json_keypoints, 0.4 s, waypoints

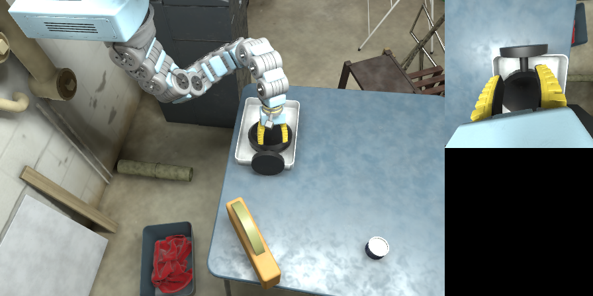R 537 -72 841, 4 -30 -95, -97 -24 4, 62. Camera 606 -733 1888, -19 49 -85, 98 19 -11
{"arm": {"points": [531.8, -36.1, 955.4, 576.3, -62.3, 839.7, 497.2, -82.2, 842.5]}}

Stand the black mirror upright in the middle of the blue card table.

{"arm": {"points": [506.1, -68.3, 932.7, 574.1, -83.7, 820.2, 462.8, -87.1, 809.0]}}
